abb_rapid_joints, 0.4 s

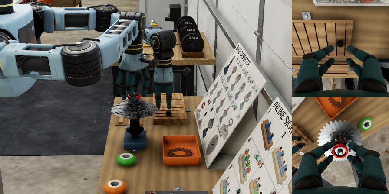R joints 91 27 -83 100 -88 97 18, 443 -53 168, -1 0 -100, -56 -83 1, 37, tips 19 -26 131, 19 26 131, -19 26 131, -19 -26 131. L joints 87 28 -94 80 -92 84 -38, 537 121 71, 0 0 -100, 0 -100 0, 30, tips 19 23 131, 19 -23 131, -19 -23 131, -19 23 131. Torso joints 705. Base. Camera 502 -1459 682, -1 94 -35, 100 1 -2
T_ROB_R: MoveAbsJ [90.9,26.6,-82.9,99.9,-87.8,97.4,17.9], vmax, fine, tool0;
T_ROB_R: g_MoveTo 36.6;
T_ROB_R: Set_thumb [19.0,-26.5,131.5];
T_ROB_R: Set_index [18.6,26.4,131.3];
T_ROB_R: Set_middle [-18.6,25.9,131.0];
T_ROB_R: Set_ring [-18.6,-26.2,131.3];
T_ROB_L: MoveAbsJ [86.7,28.0,-94.2,79.5,-91.9,83.6,-38.4], vmax, fine, tool0;
T_ROB_L: g_MoveTo 29.5;
T_ROB_L: Set_thumb [18.7,22.8,131.0];
T_ROB_L: Set_index [18.6,-22.9,131.0];
T_ROB_L: Set_middle [-18.6,-22.9,131.0];
T_ROB_L: Set_ring [-18.6,23.1,131.3];
Set_torso [705.3];
Set_base [0.0,0.0,0.0];

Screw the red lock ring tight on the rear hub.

T_ROB_R: MoveAbsJ [90.2,26.8,-82.1,100.5,-88.8,97.7,-46.7], vmax, fine, tool0;
T_ROB_R: g_MoveTo 36.9;
T_ROB_R: Set_index [18.6,26.3,131.3];
T_ROB_R: Set_middle [-18.6,25.7,131.4];
T_ROB_R: Set_ring [-18.6,-26.1,131.4];
T_ROB_L: g_MoveTo 29.4;
T_ROB_L: Set_thumb [18.7,22.9,130.4];
T_ROB_L: Set_index [18.6,-23.0,131.4];
T_ROB_L: Set_middle [-18.6,-23.5,131.4];
T_ROB_L: Set_ring [-18.6,22.8,131.4];
